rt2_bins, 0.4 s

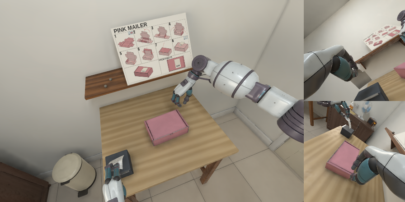R 913 -181 931, 0 -2 -100, 1 100 -2, 14, tips 21 41 153, 30 75 154, 6 75 154. L 671 262 951, 90 -1 -43, -43 1 -90, 0, tips 22 -50 152, 30 -66 154, 6 -65 154. Base. Camera 410 122 1551, 68 -16 -71, -33 -94 -11

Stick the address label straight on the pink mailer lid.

0 128 128 128 128 128 128 225 128 128 128 128 128 128 128 128 128 150 70 137 127 132 130 255 129 126 128 128 129 128 128 128 128 128 128 128
